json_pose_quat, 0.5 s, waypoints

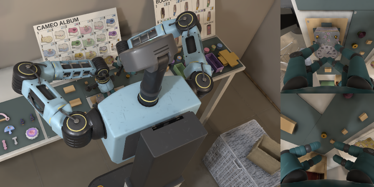R 479 -166 57, 21 -25 -95, 77 64 0, 26, tips 19 -21 109, 19 21 109, -19 21 109, -19 -21 109. L 363 -9 68, 0 -21 -98, 100 0 0, 37, tips 19 25 131, 19 -28 132, -19 -6 127, -19 6 127. Base. Camera -371 351 1204, 48 -36 -80, -46 -88 12
{"right": {"position": [0.479, -0.166, 0.057], "rotation": [0.149, 0.419, 0.893, -0.070], "gripper": 0.026, "thumb": [0.019, -0.021, 0.109], "index": [0.019, 0.021, 0.109], "middle": [-0.019, 0.021, 0.109], "ring": [-0.019, -0.021, 0.109]}, "left": {"position": [0.363, -0.009, 0.068], "rotation": [0.073, 0.705, 0.702, -0.075], "gripper": 0.037, "thumb": [0.019, 0.025, 0.131], "index": [0.019, -0.028, 0.132], "middle": [-0.019, -0.006, 0.127], "ring": [-0.019, 0.006, 0.127]}, "base": [0.000, 0.000, 0.000]}

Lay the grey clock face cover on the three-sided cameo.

{"right": {"index": [0.019, 0.022, 0.109]}, "left": {"position": [0.362, -0.009, 0.068], "gripper": 0.071, "thumb": [0.019, 0.044, 0.131], "index": [0.019, -0.045, 0.130], "middle": [-0.019, -0.043, 0.131], "ring": [-0.019, 0.043, 0.131]}}
